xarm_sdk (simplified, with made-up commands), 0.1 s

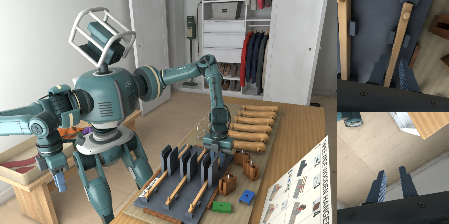R 384 -357 170, 1 -1 -100, 100 0 1, 26. L 514 217 45, 0 -1 -100, 92 40 0, 26. Base. Camera 1117 -481 678, -73 56 -40, 62 78 -6
right.set_servo_cartesian([383.6, -356.8, 169.7, 179.6, 0.5, 90.2])
right.set_gripper_position(199)
left.set_servo_cartesian([513.7, 217.5, 44.8, -179.8, 0.3, 113.7])
left.set_gripper_position(199)
base.move(0.0, 0.0, 0.0)

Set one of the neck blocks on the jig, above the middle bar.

right.set_servo_cartesian([383.5, -356.7, 169.4, 179.6, 0.5, 90.2])
left.set_servo_cartesian([514.8, 218.4, 60.8, -179.8, 0.4, 113.7])
left.set_gripper_position(353)
base.move(0.0, 0.1, 0.0)
